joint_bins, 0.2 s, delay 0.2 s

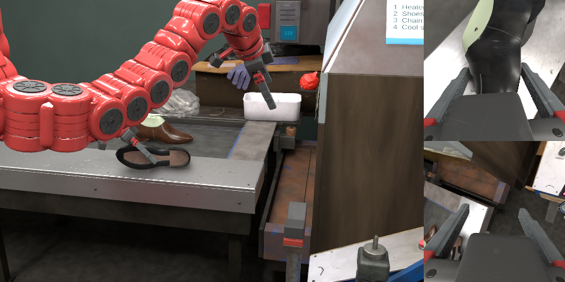R joints 54 27 -35 12 -6 -33 45, 772 -166 384, 55 19 -81, -43 -77 -47, 80. L joints 77 13 -26 7 -4 -20 -46, 684 385 29, 59 -20 -78, -9 -98 18, 80. Torso joints 584. Camera 31 -1109 727, 48 79 -37, 85 -53 -2

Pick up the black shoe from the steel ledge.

128 128 128 128 128 128 128 255 129 127 127 129 126 127 126 127 128
